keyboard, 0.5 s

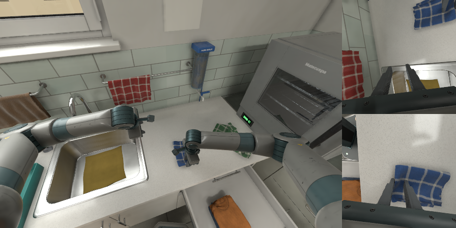R 95 744 348, -2 100 7, -22 -7 97, 29. L -156 548 445, 2 85 52, 25 50 -83, 43. Base. Head 3 45. Camera 1668, 0 71 71, 100 0 0

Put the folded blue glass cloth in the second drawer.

R> a2 w9 x16
